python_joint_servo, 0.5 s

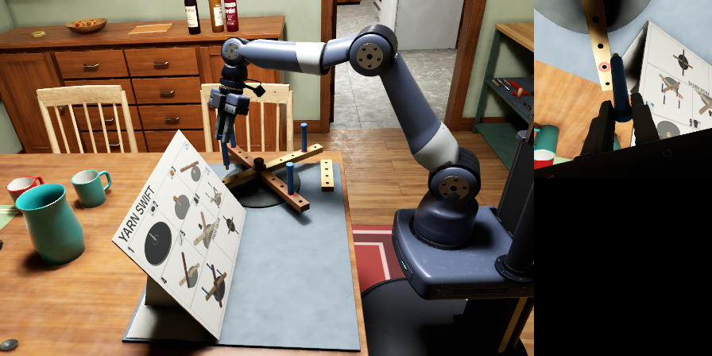R joints 21 42 47 20 83 -66, 619 -143 223, 27 27 -93, -70 72 1, 20. Torso joints 346. Base. Camera 470 852 721, 3 -84 -54, -100 0 -6
arm.servo_j([0.374, 0.736, 0.821, 0.354, 1.449, -1.158])
arm.gripper.move(0.020)
torso.move(0.346)
base.move(0.000, 0.000, 0.000)

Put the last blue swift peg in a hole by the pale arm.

arm.servo_j([0.345, 1.000, 0.395, 0.388, 1.691, -1.344])
arm.gripper.move(0.018)
